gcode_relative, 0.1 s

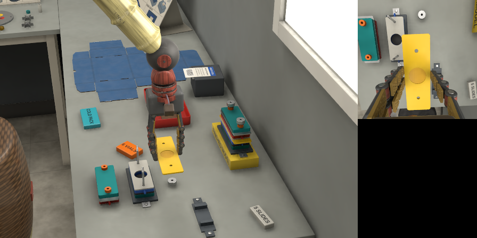R 576 -53 171, 1 -1 -100, 100 1 1, 55. Base. Camera 361 -1373 1059, 16 84 -51, 98 -19 -1

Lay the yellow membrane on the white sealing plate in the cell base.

G91 G1 X-14.6 Y17.3 Z-3.5 A0.0 B0.0 C0.0 S51.4
